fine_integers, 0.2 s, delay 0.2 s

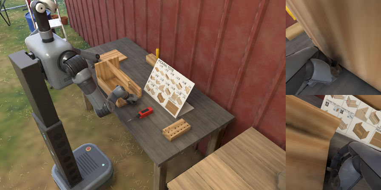R 493 -146 786, 3 16 -99, 90 -42 -4, 0, tips 17 36 107, 24 53 109, 6 45 65, -13 42 58. L 550 271 776, -14 -20 -97, -82 57 1, 0, tips 37 -64 102, 25 -42 64, 6 -40 65, -13 -37 59. Base. Camera -361 -1198 2048, 51 55 -66, 72 -69 -1
49346,-14564,78601,-25480,-16150,-1690,0,1660,3604,10712,2448,5319,10919,560,4475,6516,-1345,4209,5821,55045,27142,77620,13574,-25811,1615,0,3744,-6360,10203,2478,-4248,6386,560,-3993,6484,-1300,-3740,5934,0,0,0

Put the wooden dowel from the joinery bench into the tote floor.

49449,-14513,78596,-25738,-16007,-1476,21,1760,3804,10712,2448,4819,10619,560,4483,6517,-1324,4132,5885,55043,27199,77627,13575,-25811,1616,0,3744,-6460,10203,2490,-4268,6382,560,-3995,6475,-1315,-3747,6003,-3,0,-4
